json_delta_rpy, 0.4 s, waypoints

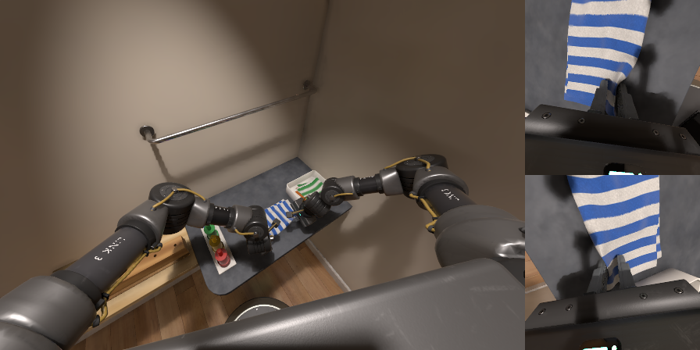R 483 -235 24, 29 22 -93, 88 33 35, 18. L 421 -68 24, 41 -11 -91, -87 -33 -36, 18. Base. Head -11 49. Camera 127 -16 773, 65 -13 -75, -20 -98 0

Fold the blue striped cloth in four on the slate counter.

{"right": {"position": {"x": -4.4, "y": -0.6, "z": 38.8}, "grip": 0.21}, "left": {"position": {"x": -4.7, "y": -1.8, "z": 23.4}}, "base": {"forward": 0.1, "left": 0.0, "turn_left": 0.1}}
